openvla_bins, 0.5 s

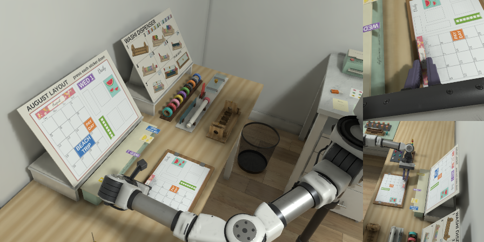R -131 224 1056, 25 18 95, 90 32 -30, 14. Camera 908, 7 -76 -65

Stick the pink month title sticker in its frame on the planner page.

128 136 135 129 128 129 67
